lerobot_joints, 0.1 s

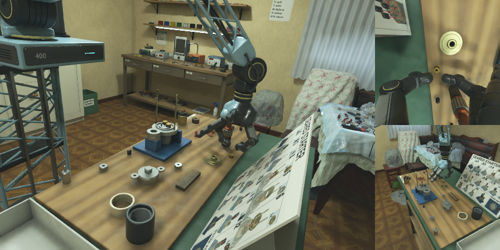R joints 7 64 33 85 -44 46 -126, 794 182 56, -1 0 -100, -98 20 1, 18, tips 0 -22 158, 30 125 157, 0 19 160, -30 124 157. Torso joints 629. Base. Camera 913 -564 426, -35 86 -38, 91 41 10
{"j1.pos": 7.1, "j2.pos": 63.9, "j3.pos": 33.3, "j4.pos": 84.5, "j5.pos": -43.6, "j6.pos": 45.7, "j7.pos": -125.6, "grip.pos": 12, "thumb_x.pos": 0.0, "thumb_y.pos": -22.0, "thumb_z.pos": 157.8, "index_x.pos": 30.3, "index_y.pos": 125.0, "index_z.pos": 156.7, "middle_x.pos": 0.0, "middle_y.pos": 19.2, "middle_z.pos": 159.8, "ring_x.pos": -30.3, "ring_y.pos": 124.3, "ring_z.pos": 157.2, "t1.pos": 628.8, "forward.pos": 0.0, "left.pos": 0.0, "turn_left.pos": 0.0}

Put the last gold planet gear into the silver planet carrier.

{"j1.pos": 7.3, "j2.pos": 64.2, "j3.pos": 33.4, "j4.pos": 84.5, "j5.pos": -43.6, "j6.pos": 45.6, "j7.pos": -126.0, "grip.pos": 12, "thumb_x.pos": 0.0, "thumb_y.pos": -21.4, "thumb_z.pos": 157.8, "index_x.pos": 30.3, "index_y.pos": 125.7, "index_z.pos": 156.1, "middle_x.pos": 0.0, "middle_y.pos": 19.3, "middle_z.pos": 159.7, "ring_x.pos": -30.3, "ring_y.pos": 124.3, "ring_z.pos": 157.2, "t1.pos": 628.8, "forward.pos": 0.0, "left.pos": 0.0, "turn_left.pos": 0.0}
